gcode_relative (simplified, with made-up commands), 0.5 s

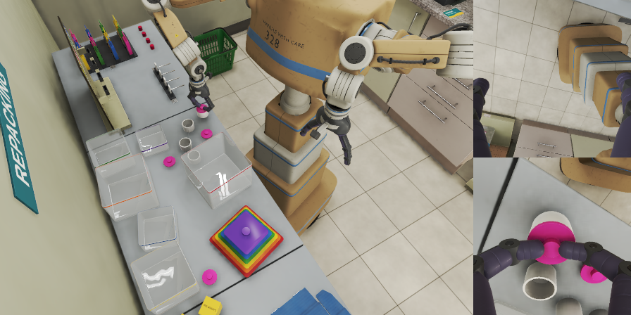R 281 -272 871, 1 0 -100, -17 99 0, 12, tips 0 -15 129, 0 14 130. L 300 298 1152, 0 0 -100, 0 -100 0, 126, tips 0 75 146, 0 -74 147. Base. Camera 848 512 1925, -38 -40 -83, -68 73 -4

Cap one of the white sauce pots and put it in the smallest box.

T1 G91 G1 X49.4 Y-46.8 Z39.2 A0.0 B0.0 C0.0 S0.0
T2 G91 G1 X-0.1 Y-0.4 Z0.2
